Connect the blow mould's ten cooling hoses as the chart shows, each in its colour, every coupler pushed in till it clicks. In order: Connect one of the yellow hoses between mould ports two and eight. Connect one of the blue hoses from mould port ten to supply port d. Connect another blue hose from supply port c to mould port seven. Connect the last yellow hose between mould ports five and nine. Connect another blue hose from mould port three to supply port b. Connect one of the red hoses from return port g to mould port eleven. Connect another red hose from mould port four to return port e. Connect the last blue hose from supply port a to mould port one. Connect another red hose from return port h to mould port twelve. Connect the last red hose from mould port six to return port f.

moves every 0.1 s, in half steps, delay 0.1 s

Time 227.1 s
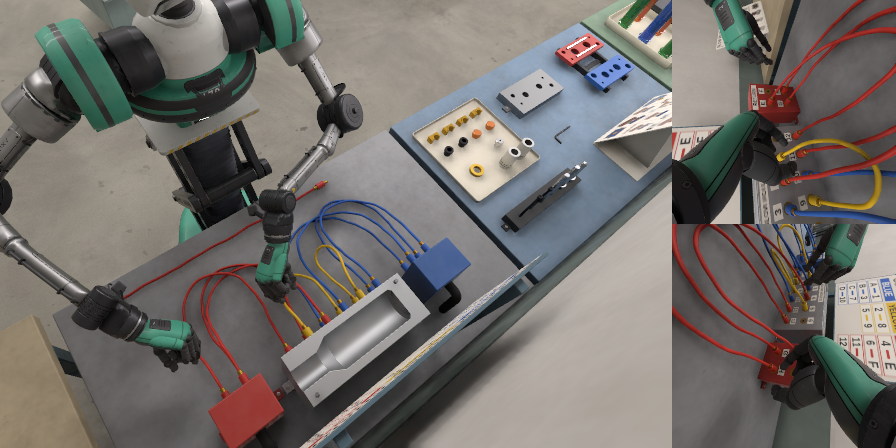C562 R441731285518577439595502530015t515526625i515568625m506544574r490540566l479539560e343678353 L496731327552577464557500582015t515474625i515432625m506457574r490460566l479461559e524702438

R452506531500530500500e465444519 L517506576501466498500
R458510532500528500500e471506543 L515512569503468499500
R451516529500532500500e472564575 L515518574503466497500
R441518527497538501500e477588598 L515522580501464496500
R436522530497540501500e487586604 L517524587501462498500
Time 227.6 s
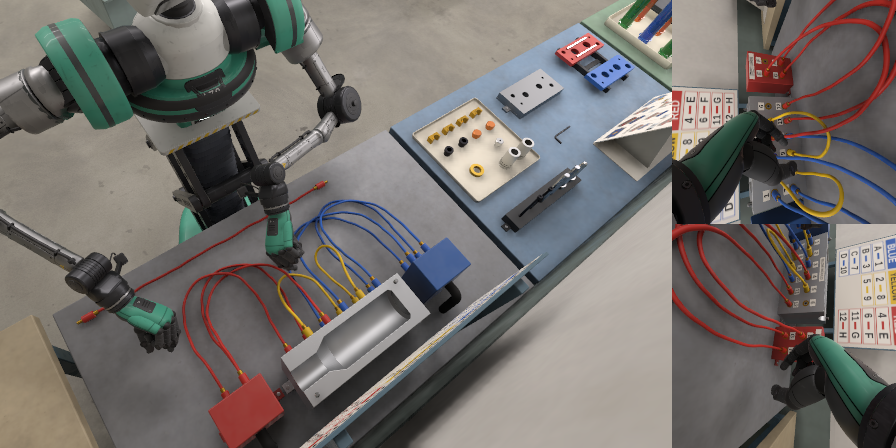C562 R427732293501577436600501502014t515526625i515568625m506544574r490540566l479539560e333671363 L500732349561577481529500596015t515474625i515432625m506457574r490460566l479461559e524707451

R438520530497540501500e498576604 L519524588503462499500
R440522531499540502500 L519526588503462499500
R440524531499540502500 L519526586503460497500
R440524531499538502500 L517526585501460496500
R441524532499538502500 L517524585501462496500
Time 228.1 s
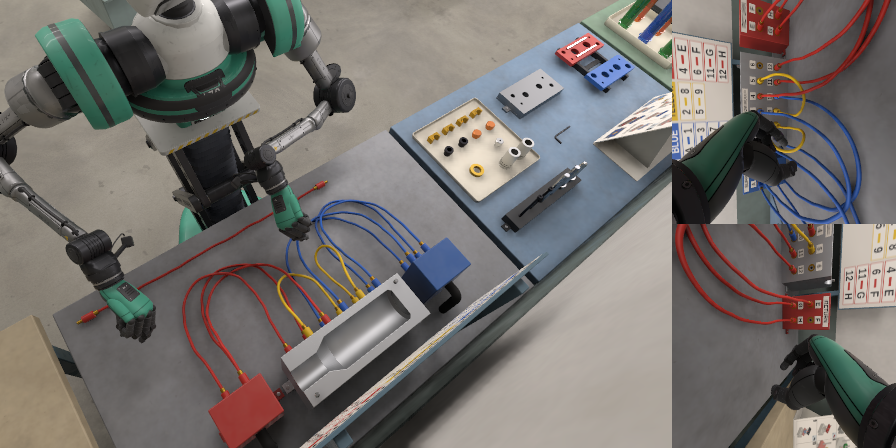C562 R410738300478576438594500467014t515526625i515568625m506544574r490540566l479539560e332690389 L505738372565576503495500600015t515474625i515432625m506457574r490460566l479461559e521711464

R442522530499538502500 L519524586503462499500
R442522530497538501500 L521526587503462499500e493500542
R443524528497538501500 L520526584503462499500e495496543
R443524526499534502500 L519528582503466497500e495494543
R446526525499528502500 L518528577503470497500
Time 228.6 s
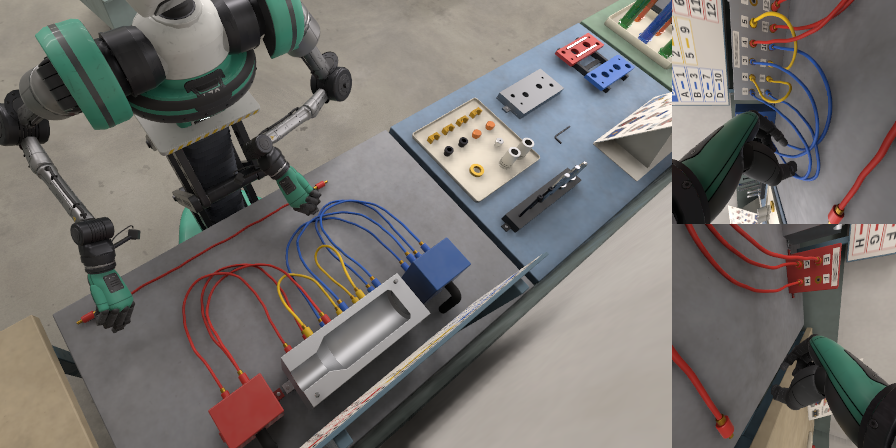C562 R393744308458575449578500437014t515526625i515568625m506544574r490540566l479539560e339698411 L510744396561576525462500592015t515474625i515432625m506457574r490460566l479461559e519712477

R448528526499524502500 L515530574503476499500
R453526523499520502500 L514528567501480498500
R458524521500518500500 L514528561501484498500
R467520515500512500500 L512522547502488501500
R477514511500508500500 L507514533502492501500
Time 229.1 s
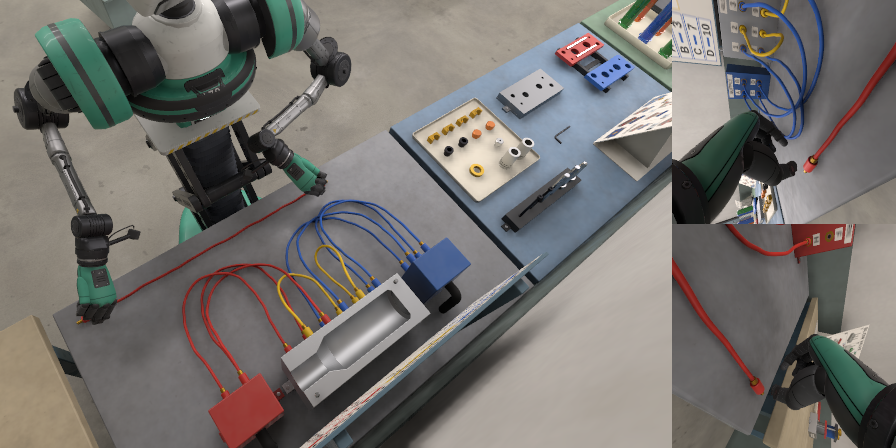C562 R379751315448575459563500422014t515526625i515568625m506544574r490540566l479539560e345700425 L513751415555575537443501582015t515474625i515432625m506457574r490460566l479461559e519708489

L503506516501494498500
R497504501 L500502504
hold
R500500500
hold
